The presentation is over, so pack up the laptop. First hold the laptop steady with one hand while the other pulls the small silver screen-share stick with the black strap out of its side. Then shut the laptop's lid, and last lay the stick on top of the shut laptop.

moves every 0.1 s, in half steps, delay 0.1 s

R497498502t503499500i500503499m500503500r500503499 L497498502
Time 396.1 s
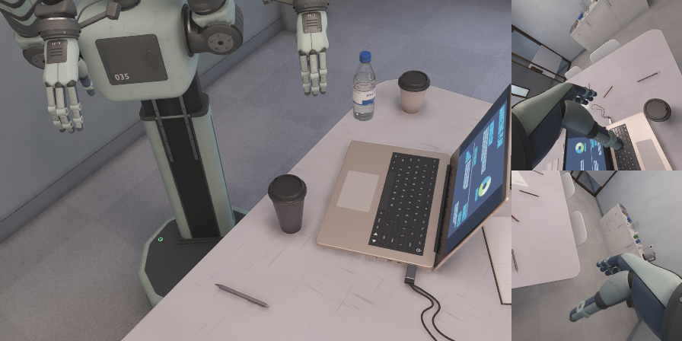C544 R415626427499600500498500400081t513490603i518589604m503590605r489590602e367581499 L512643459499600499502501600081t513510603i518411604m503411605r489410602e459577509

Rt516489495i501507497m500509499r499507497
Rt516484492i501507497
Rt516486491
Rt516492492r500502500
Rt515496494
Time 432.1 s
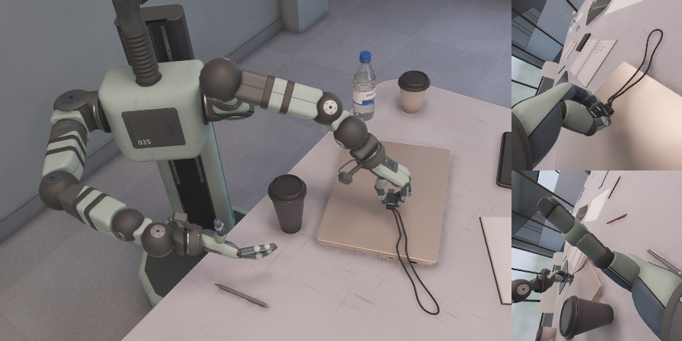C544 R479708425581486557555551434081t602501527i519596601m503598604r489598599e367700457 L555724451500600500404500529014t513476604i518449605m503449605r490450602e467649474

L506500610
L506500607501504502500
L505502600500506500500
L504506589500506500500
L503522559
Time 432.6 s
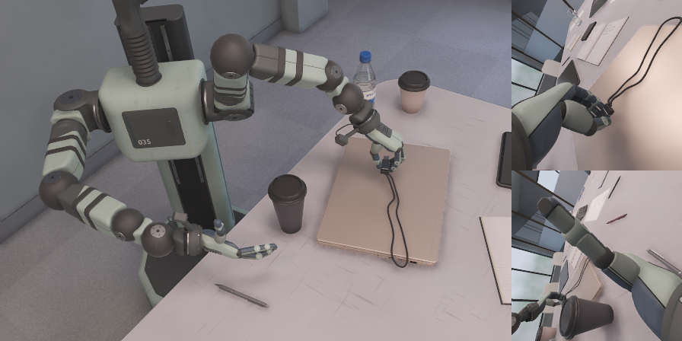C544 R479708425581486557555551434081t602501527i519596601m503598604r489598599e367700457 L557724479500600499406500534014t513476604i518449605m503449605r490450602e474641483

L501538527
L499540508
L497532502
L497524502
L500518503
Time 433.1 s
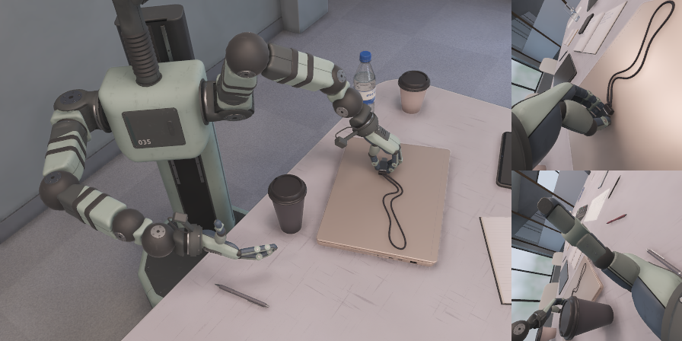C544 R479708424581486557555551434081t602501527i519596601m503598604r489598599e367700457 L557733485500600500406500534014t513476604i518449605m503449605r490450602e482642485

hold
L498504501
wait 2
L498502501t500485496i499507498m500504499r500502499
L498500501t500499500i500500501m500501500r500501500
Lt500501500i500499500m500499500r500499500
hold
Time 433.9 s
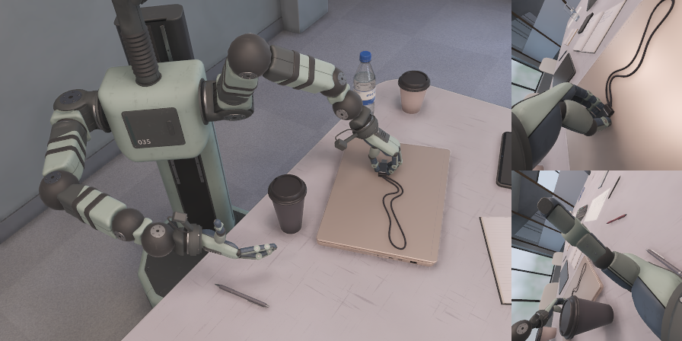C544 R479708425581486557555551434081t602501527i519596601m503598604r489598599e367700457 L557734485500600500406500534015t513477605i518449605m503449605r490450602e483643484

Lt500500499i500498500m500499500r500498500
L498498501i500498500m500498500r500498500
L498484501t500504500i500494500m500494500r500495500
L497466502t500507500i500489500m500488500r500491500
L495446504t500509500i500489500m500488500r500490500e472484510
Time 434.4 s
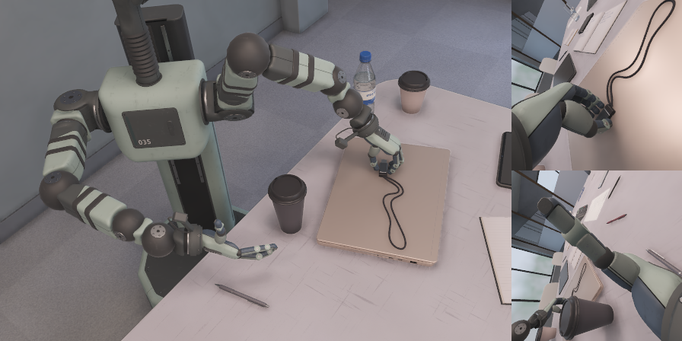C544 R479708424581486557555551434081t602501527i519596601m503598604r489598599e367700457 L557733485500600500406500534023t513480604i518444605m503445605r490446602e482642484

L494430505t500509500i500489500m500489500r500489500e463480514
L488420507t500510500i500490500m500490500r500488500e453476522
L483412508t500510500i500489500m500490500r500487500e449478525
L482412509t500508500m500492500r500490500
L482420509r500494500
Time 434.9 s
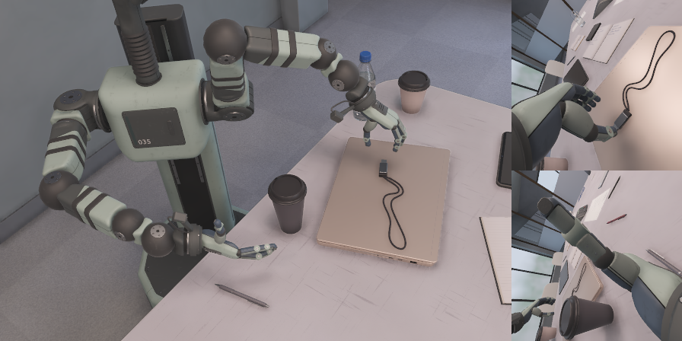C544 R479708425581486557555551434081t602501527i519596601m503598604r489598599e367700457 L555712486500600500406500534055t513495604i518426605m503427605r490427602e471636490

L488438507
L491460505
L495480504
hold
hold
